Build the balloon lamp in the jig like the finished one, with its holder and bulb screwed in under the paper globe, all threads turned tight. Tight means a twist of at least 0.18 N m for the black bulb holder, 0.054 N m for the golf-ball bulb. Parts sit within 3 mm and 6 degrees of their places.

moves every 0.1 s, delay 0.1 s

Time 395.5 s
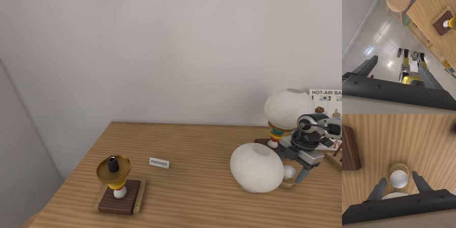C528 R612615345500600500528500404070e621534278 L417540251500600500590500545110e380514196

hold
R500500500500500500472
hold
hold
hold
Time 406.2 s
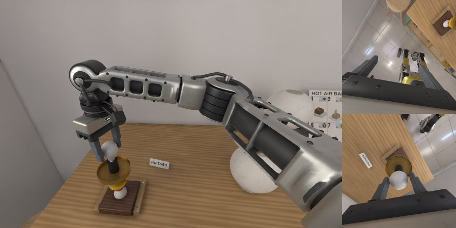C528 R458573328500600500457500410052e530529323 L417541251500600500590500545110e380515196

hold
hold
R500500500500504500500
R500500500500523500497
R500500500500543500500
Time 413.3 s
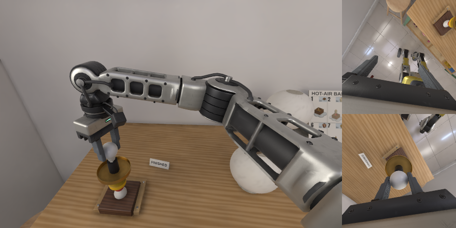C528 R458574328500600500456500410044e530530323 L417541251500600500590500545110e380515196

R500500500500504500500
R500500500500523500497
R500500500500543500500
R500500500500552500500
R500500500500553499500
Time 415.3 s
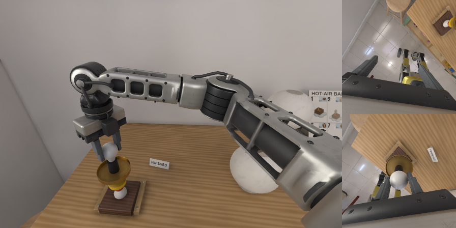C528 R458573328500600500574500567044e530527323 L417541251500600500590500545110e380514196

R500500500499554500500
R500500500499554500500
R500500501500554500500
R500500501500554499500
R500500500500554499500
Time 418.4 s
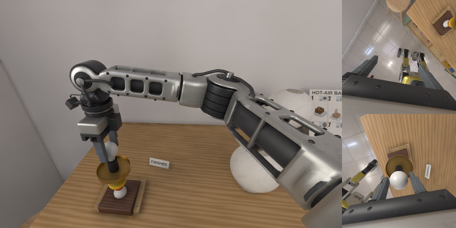C528 R459573328500600500490500599054e530528323 L417540251500600500590500545110e380514196

R500500500500446500500
R500500500500446501500
R500500500500446501500
R500500500500446500500
R500500500500446500500
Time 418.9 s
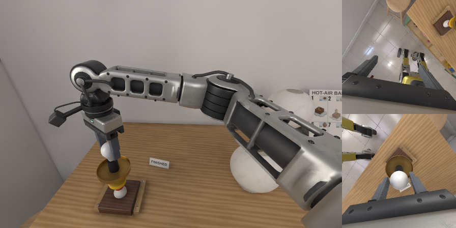C528 R459573328500600500411500545054e530529323 L417540251500600500590500545110e380514196

R500500500500446500500
R500501500500446500500
R500501500500446500500
R500500500500446500500
R500500500500446500500
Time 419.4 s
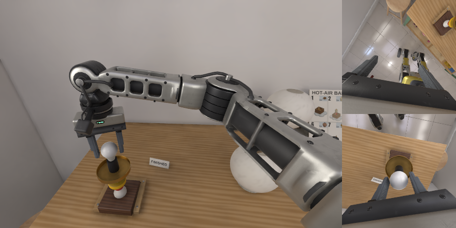C528 R459573328500600500414500449054e530529323 L417540251500600500590500545110e380514196

R500500500500450500500
R500500500500469500500
R500500500500488500500
hold
R500500500500500500488
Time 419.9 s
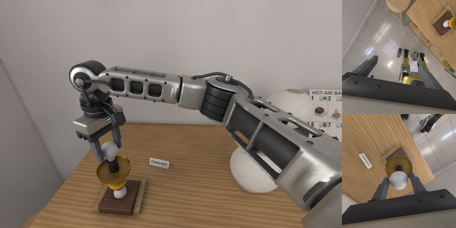C528 R459573328500600500457500410054e530529323 L417540251500600500590500545110e380514196

hold
hold
hold
R500500500500504500497
R500500500500523500500
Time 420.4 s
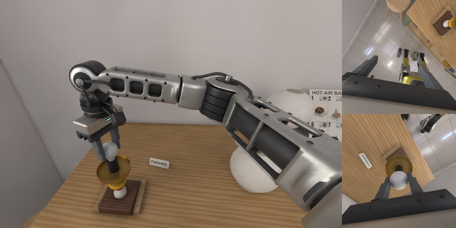C528 R459573328500600500455500411044e530529323 L417540251500600500590500545110e380514196

R500500500500544500500
R500500500500554500500
R500500500500556500500
R500500500500556500500
R500500500500556500500
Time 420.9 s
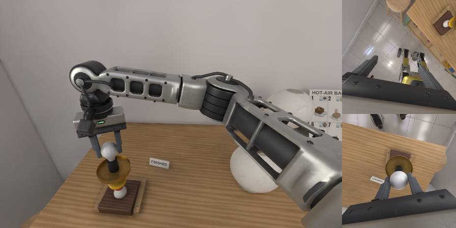C528 R459573328500600500401500483043e530529323 L417540251500600500590500545110e380514196

R500500500500556500500
R500500500500556500500
R500500500500556500500
R500500500499556500500
R500500500499555499500
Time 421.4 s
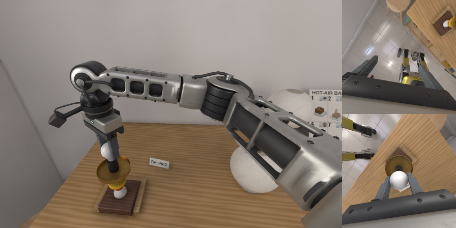C528 R459573328500600500435500576044e530529323 L417540251500600500590500545110e380514196

R500500500500555499500
R500500500500556499500
R500500500500556500500
R500500500500556500500
R500500500500556500500e500494500
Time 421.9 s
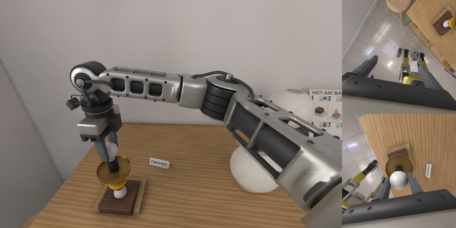C528 R459574328500600500532500595043e530528323 L417540251500600500590500545110e380514196

R500499500500556500500
R500499500500556499500
R500499500500556499500
R500499500500556500500
R500500500500556500497
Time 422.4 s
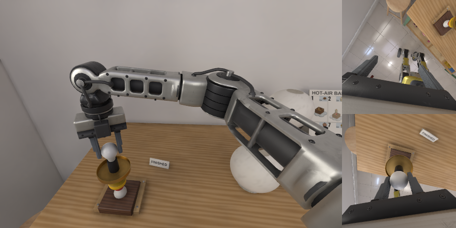C528 R459574328500600500598500521045e530527323 L417540251500600500590500545110e380514196

R500500500500556499500
R500500500500556499496
R500500500500553500500
R500500500500534500500
hold
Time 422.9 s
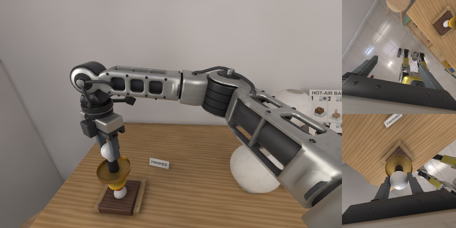C528 R459574328500600500578500437044e530526323 L417540251500600500590500545110e380514196

R500500500500503500500
hold
hold
hold
R500500500500500500510
hold
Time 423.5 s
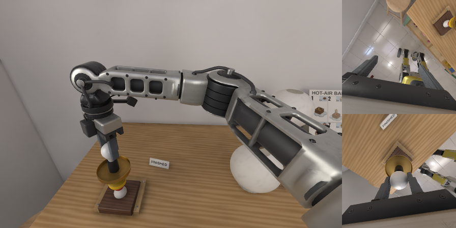C528 R459574328500600500576500435051e530526323 L417540251500600500590500545110e380514196

hold
hold
R500491500
R500474500
R509471502501500499500
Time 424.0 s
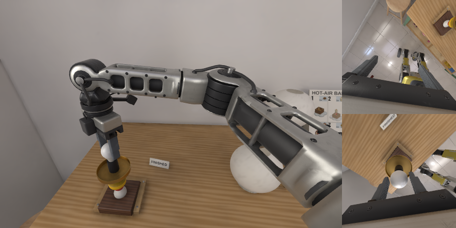C528 R459569328500600500576500435053e530523322 L417540251500600500590500545110e380514196

R527485505502501498500
R542500509503501497500
R550507510504501496500
R552509509504502496466
R552509509505502496500
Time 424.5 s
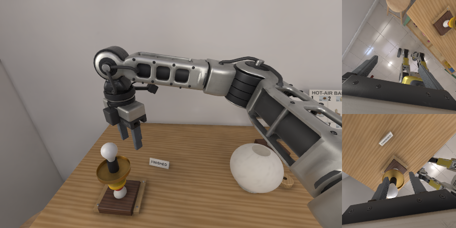C528 R480567332505600506575500433053e549522325 L417540251500600500590500545110e380514196

R553509509505501495500
R553509508504501495500
R553508508504502495500
R553508507504502495500
R552507507504501495500
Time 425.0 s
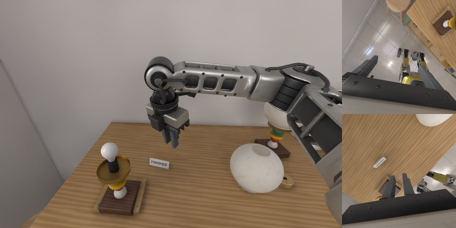C528 R508572337513598515573500431019e573525322 L417540251500600500590500545110e380514196

R553507507505501495500
R553507506505501495500
R553506505504502495500
R553505506504502495500
R553505506505502495500
